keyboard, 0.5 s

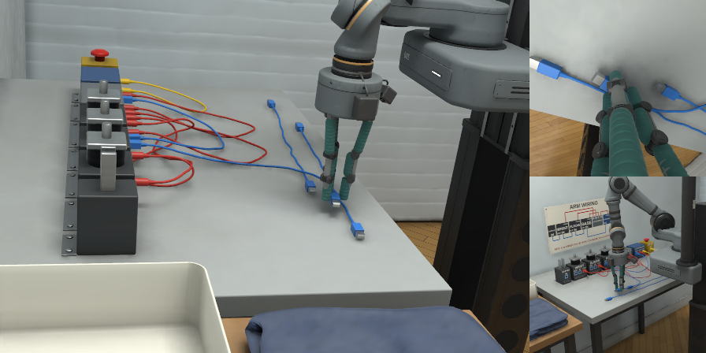R 162 460 1118, 0 100 0, -98 0 19, 20. Base. Camera 495, 4 37 93, 99 -10 0

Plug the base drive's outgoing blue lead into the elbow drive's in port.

> a75 r55 w7 e24 x5
